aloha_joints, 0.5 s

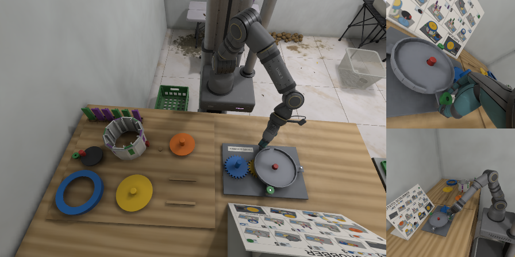R joints -12 17 32 112 -55 60 112, 433 184 896, 0 0 -100, 79 -61 0, 17, tips 12 19 105, 12 60 105, 5 37 62. Torso joints 480. Base. Camera 830 -87 1621, -53 -4 -85, -8 100 0
[-0.201, 0.303, 0.556, 1.959, -0.967, 1.039, 1.953, 0.21, 0.012, 0.019, 0.105, 0.012, 0.060, 0.105, 0.005, 0.037, 0.062, 0.480, 0.000, 0.000, 0.000]

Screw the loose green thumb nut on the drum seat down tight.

[-0.200, 0.301, 0.556, 1.960, -0.964, 1.044, 1.956, 0.00, 0.019, 0.067, 0.076, 0.022, 0.014, 0.075, 0.005, 0.037, 0.058, 0.480, 0.000, 0.000, 0.000]
